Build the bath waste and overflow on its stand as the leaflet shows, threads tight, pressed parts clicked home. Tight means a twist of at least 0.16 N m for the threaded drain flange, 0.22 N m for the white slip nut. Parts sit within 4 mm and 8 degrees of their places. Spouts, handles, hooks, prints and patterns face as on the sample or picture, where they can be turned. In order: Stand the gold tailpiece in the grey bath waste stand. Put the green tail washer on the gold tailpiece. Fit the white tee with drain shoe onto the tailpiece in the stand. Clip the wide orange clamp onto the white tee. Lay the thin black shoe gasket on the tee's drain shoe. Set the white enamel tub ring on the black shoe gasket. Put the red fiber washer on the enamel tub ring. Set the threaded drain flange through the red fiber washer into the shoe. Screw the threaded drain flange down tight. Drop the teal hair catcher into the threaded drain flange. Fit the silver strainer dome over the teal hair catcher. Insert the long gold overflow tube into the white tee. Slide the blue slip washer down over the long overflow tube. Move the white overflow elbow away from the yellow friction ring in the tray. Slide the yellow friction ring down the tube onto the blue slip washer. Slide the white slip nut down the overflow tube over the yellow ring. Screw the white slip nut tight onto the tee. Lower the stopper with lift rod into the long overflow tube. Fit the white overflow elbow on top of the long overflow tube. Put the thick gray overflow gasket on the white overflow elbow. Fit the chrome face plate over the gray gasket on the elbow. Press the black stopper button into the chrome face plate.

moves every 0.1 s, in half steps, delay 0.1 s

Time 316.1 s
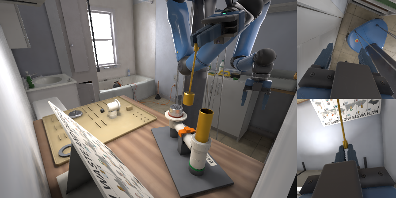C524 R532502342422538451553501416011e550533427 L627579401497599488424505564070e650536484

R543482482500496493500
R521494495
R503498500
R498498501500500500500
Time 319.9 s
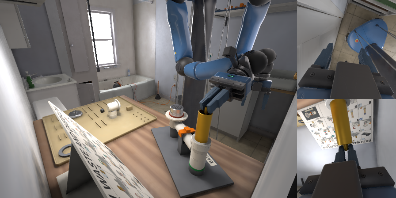C524 R538544332424542451554500416019e548534431 L627579401497599488424505564070e650536484

hold
R498498501
R496486501
R487476499499504496500
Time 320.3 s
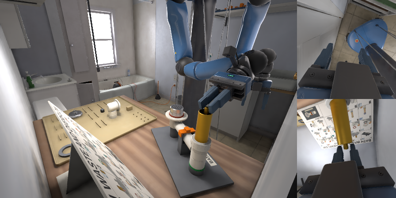C524 R537544332424542451554500416021e548535431 L627579401497599488424505564070e650536484

R457484501497514485500
R423502503494526475500
R402518511491534467500
R395524521490536465540
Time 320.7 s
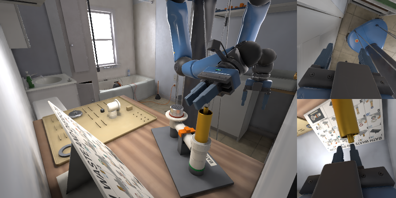C524 R525542332424552460541490409021e546534429 L627579401497599488424505564070e650536484

R394528534489540464500
R397530541487542465500
R403532549486542466500
R407532556484544467500
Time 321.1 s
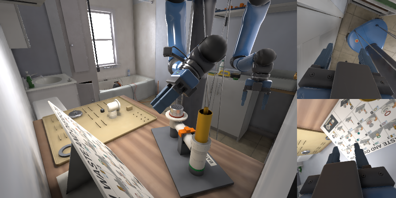C524 R501549340431569477506475403048e538534428 L627579401497599488424505564070e650536484

R412532562482546468500
R415534567481546467500
R420532571480548468500
R426530575478550469500
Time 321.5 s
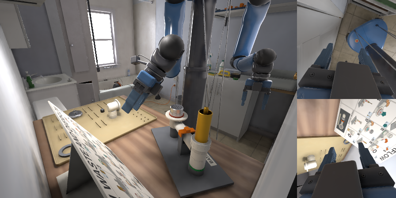C524 R482556354446583489465465413061e530536433 L627579401497599488424505564070e650536484

R432528577478552469500
R438526576478552469500
R446524575478552472500
R451522576476552473500
